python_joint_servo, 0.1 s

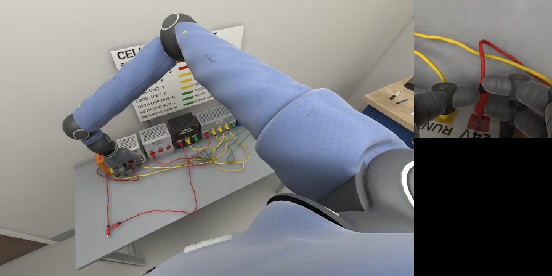R joints 91 0 -119 94 -70 -4 91, 665 114 49, 6 -16 -99, -5 99 -16, 3, tips 0 -15 159, 15 9 160, -15 12 161. Torso joints 839. Base. Head -26 52. Camera 126 -35 828, 56 -27 -79, -44 -90 0
arm.servo_j([1.583, 0.000, -2.081, 1.633, -1.222, -0.070, 1.580])
arm.gripper.move(0.003)
arm.move_thumb(0.000, -0.015, 0.159)
arm.move_index(0.015, 0.009, 0.160)
arm.move_middle(-0.015, 0.012, 0.161)
torso.move(0.839)
base.move(0.000, 0.000, 0.000)
head.move(-0.451, 0.899)

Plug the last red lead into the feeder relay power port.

arm.servo_j([1.582, 0.000, -2.081, 1.623, -1.221, -0.070, 1.573])
arm.gripper.move(0.000)
arm.move_thumb(0.000, -0.002, 0.151)
arm.move_index(0.015, -0.001, 0.154)
arm.move_middle(-0.015, 0.000, 0.154)
head.move(-0.452, 0.899)
